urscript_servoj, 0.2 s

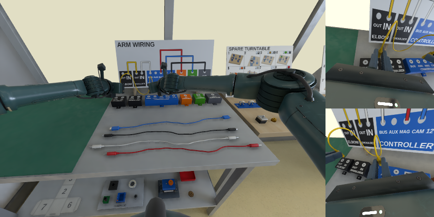R joints 99 16 -107 74 -133 33 67, 698 19 94, 79 38 -47, 43 -90 -1, 11. L joints 100 41 -108 87 -139 35 68, 700 193 94, 87 -17 -46, -19 -98 0, 11. Torso joints 232. Base. Camera 117 -4 376, 81 -4 -59, -5 -100 0
servoj([1.7217, 0.2728, -1.8666, 1.2904, -2.3194, 0.5676, 1.1619]) # right
rq_move(230) # right
servoj([1.7524, 0.7175, -1.8924, 1.5217, -2.4174, 0.6163, 1.1916]) # left
rq_move(230) # left
set_torso([0.232])
set_base([0.000, 0.000, 0.0000])

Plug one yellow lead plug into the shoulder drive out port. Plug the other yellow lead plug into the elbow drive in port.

servoj([1.7204, 0.2733, -1.8669, 1.2894, -2.3187, 0.5684, 1.1596]) # right
rq_move(255) # right
servoj([1.7532, 0.7184, -1.8926, 1.5232, -2.4158, 0.6174, 1.1902]) # left
rq_move(255) # left
